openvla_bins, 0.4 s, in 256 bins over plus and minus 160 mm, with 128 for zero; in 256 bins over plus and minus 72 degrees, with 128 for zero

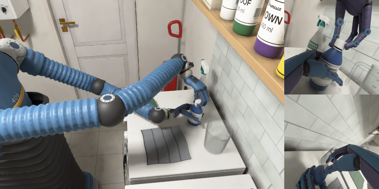R 294 37 1075, 17 84 51, 65 29 -70, 27, tips 15 20 146, 24 59 142, 6 65 143, -10 58 137. L 312 129 1118, 89 45 -9, -42 70 -58, 39, tips 14 -13 146, 23 -69 141, 6 -66 142, -10 -74 138. Camera 899, -3 -76 -65

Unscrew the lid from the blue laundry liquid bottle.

125 128 127 126 78 86 26 128 128 128 128 128 128 128 128 128 128 128 128 128 128 128 128 128 128 53 128 128 128 128 128 128 128 128 128 128 128 128
